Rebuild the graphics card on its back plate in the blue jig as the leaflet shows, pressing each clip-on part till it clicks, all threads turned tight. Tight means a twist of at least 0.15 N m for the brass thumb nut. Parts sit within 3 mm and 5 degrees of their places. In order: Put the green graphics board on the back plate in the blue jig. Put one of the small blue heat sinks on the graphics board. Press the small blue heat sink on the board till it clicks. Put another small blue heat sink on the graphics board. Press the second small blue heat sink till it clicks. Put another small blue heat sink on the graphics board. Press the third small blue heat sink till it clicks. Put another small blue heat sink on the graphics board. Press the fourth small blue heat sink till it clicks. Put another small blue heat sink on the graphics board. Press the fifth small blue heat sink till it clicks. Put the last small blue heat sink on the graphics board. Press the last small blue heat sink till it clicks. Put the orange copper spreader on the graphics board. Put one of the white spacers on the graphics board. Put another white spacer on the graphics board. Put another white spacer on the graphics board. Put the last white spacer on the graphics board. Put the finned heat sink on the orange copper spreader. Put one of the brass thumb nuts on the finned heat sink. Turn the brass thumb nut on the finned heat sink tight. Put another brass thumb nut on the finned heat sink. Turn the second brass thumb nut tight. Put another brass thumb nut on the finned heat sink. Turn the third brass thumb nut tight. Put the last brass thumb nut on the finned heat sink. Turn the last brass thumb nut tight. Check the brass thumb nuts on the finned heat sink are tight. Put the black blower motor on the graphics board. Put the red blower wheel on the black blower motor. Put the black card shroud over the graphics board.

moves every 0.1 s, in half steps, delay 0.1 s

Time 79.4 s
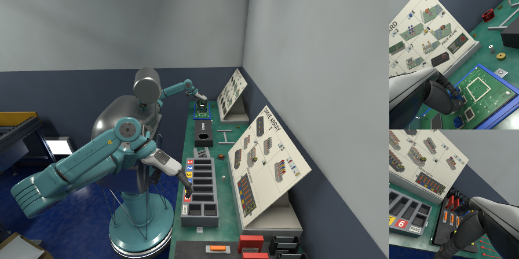C531 R478615355500600500593500462096t515488623i521606624m504606625e395599335 L508664601500600499400500502004t516467624i516442626m506456568e416637594

hold
hold
L503506501502496499500
L503512501502492499500
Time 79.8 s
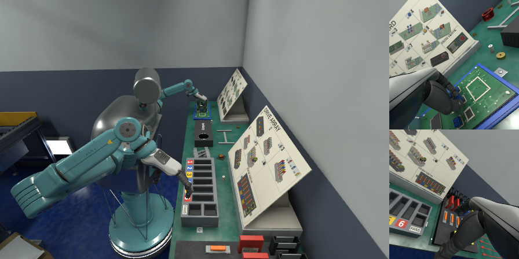C531 R477615355500600500593500462096t515488623i521606624m504606625e395599335 L508665601500600500400500502004t516467624i516442626m506456568e417637594

L502516499500494500500
L500512500
L501508502
hold
